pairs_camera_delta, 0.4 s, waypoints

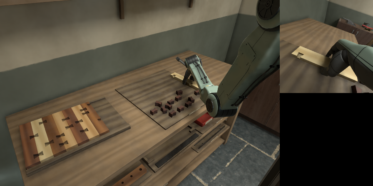R 329 -85 1230, -19 62 76, 78 -37 50, 29, tips 20 23 149, 20 89 150, 8 52 89, -13 49 80. Base. Camera 649, 0 -83 -56

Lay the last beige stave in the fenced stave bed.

position x=+0 y=-2 z=-1 grip=-18 thumb thumb_x=+2 thumb_y=+24 thumb_z=-5 index index_x=+3 index_y=-24 index_z=-5 middle middle_x=+0 middle_y=+0 middle_z=-6 ring ring_x=+0 ring_y=+0 ring_z=-6 | base forward=+0 left=+0 turn_left=+0.0
